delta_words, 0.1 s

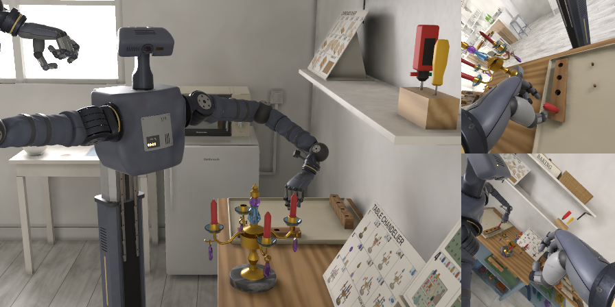R -426 140 1343, 32 94 10, 90 -34 27, 13, tips 18 27 107, 18 67 108, 6 43 74, -10 40 66, -22 39 60. L 246 699 1837, 0 100 0, 80 0 60, 19, tips 15 -23 125, 15 -71 125, 6 -44 74, -10 -40 66, -22 -39 60. Base. Camera 829, 0 26 97, 100 -1 0

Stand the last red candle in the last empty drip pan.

R right 0 close 1t500500500i500500500m500500500r500500500l500500500 L left 1 down 18 near 1 tipaway 0 open 1t500500500i500500500m500500500r500500499l500500500 B500500500
